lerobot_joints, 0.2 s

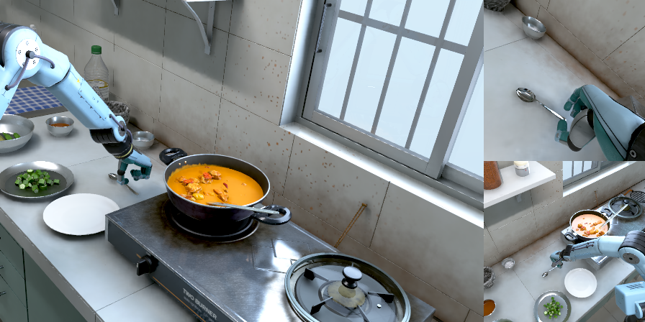R joints -71 38 -9 101 -16 8 33, 529 552 34, -6 -1 -100, 65 76 -5, 11, tips 17 29 107, 17 65 108, 6 43 74, -10 40 66, -22 39 60. Torso joints 535. Camera 764 -773 827, 6 89 -45, 99 1 13
{"j1.pos": -71.3, "j2.pos": 38.5, "j3.pos": -8.6, "j4.pos": 100.8, "j5.pos": -16.0, "j6.pos": 7.8, "j7.pos": 33.0, "grip.pos": 11, "thumb_x.pos": 17.1, "thumb_y.pos": 28.6, "thumb_z.pos": 106.7, "index_x.pos": 17.4, "index_y.pos": 65.3, "index_z.pos": 108.0, "middle_x.pos": 6.5, "middle_y.pos": 43.2, "middle_z.pos": 74.1, "ring_x.pos": -9.9, "ring_y.pos": 40.1, "ring_z.pos": 66.0, "little_x.pos": -21.6, "little_y.pos": 38.6, "little_z.pos": 59.9, "t1.pos": 534.8}

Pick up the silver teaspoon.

{"j1.pos": -71.3, "j2.pos": 41.5, "j3.pos": -8.9, "j4.pos": 99.4, "j5.pos": -15.9, "j6.pos": 6.2, "j7.pos": 33.2, "grip.pos": 12, "thumb_x.pos": 16.9, "thumb_y.pos": 28.3, "thumb_z.pos": 106.3, "index_x.pos": 17.1, "index_y.pos": 65.1, "index_z.pos": 107.9, "middle_x.pos": 6.5, "middle_y.pos": 43.6, "middle_z.pos": 73.4, "ring_x.pos": -9.9, "ring_y.pos": 40.8, "ring_z.pos": 65.2, "little_x.pos": -21.4, "little_y.pos": 38.6, "little_z.pos": 60.0, "t1.pos": 534.8}
